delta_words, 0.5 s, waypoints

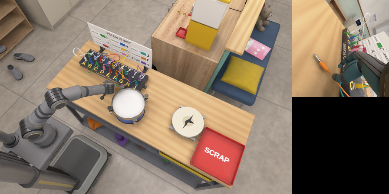R -249 1210 682, 19 97 12, -52 -1 85, 13, tips 13 21 104, 12 57 105, 5 36 63. Base. Camera 1259, 0 89 45, 100 0 0

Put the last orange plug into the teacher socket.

R left 17 down 32 near 14 tipaway 3 cw 4 tipright 6 open 1t500499500i500501500m500500500 B500500500
